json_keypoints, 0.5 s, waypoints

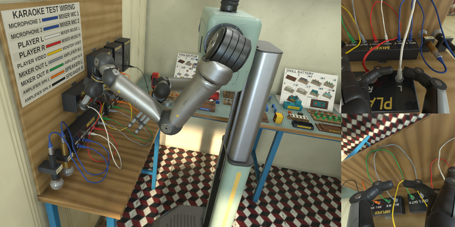R 359 -117 154, 36 -19 -91, 46 89 0, 18, tips 0 -19 129, 23 102 130, 0 17 130, -23 103 129. L 590 41 296, 36 -4 -93, 23 97 5, 19, tips 0 19 129, 23 -102 129, 0 -18 131, -23 -103 129. Base. Camera 228 974 821, 0 -88 -48, -99 -5 9
{"right": {"points": [315.1, -94.0, 263.8, 350.0, -133.7, 154.4, 367.7, -99.7, 154.4], "thumb": [0.0, -19.1, 128.8], "index": [23.0, 102.2, 129.5], "middle": [0.0, 17.0, 130.1], "ring": [-23.0, 102.8, 128.9]}, "left": {"points": [546.2, 45.6, 407.5, 594.4, 59.9, 296.7, 585.3, 21.8, 294.8], "thumb": [0.0, 19.1, 129.1], "index": [23.0, -102.2, 129.3], "middle": [0.0, -17.9, 130.9], "ring": [-23.0, -102.6, 129.2]}, "base": [0.0, 0.0, 0.000]}

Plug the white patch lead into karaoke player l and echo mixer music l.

{"right": {"points": [315.1, -94.1, 263.8, 350.0, -133.7, 154.4, 367.7, -99.8, 154.4], "thumb": [0.0, -19.3, 128.8], "index": [23.0, 102.5, 129.3], "middle": [0.0, 16.9, 130.2], "ring": [-23.0, 103.0, 128.7]}, "left": {"points": [546.6, 45.6, 407.5, 593.3, 53.9, 296.4, 587.0, 27.6, 295.2], "thumb": [0.0, 17.3, 129.3], "index": [23.0, -103.0, 129.5], "middle": [0.0, -8.2, 131.0], "ring": [-23.0, -103.1, 129.1]}, "base": [0.1, 0.0, 0.000]}
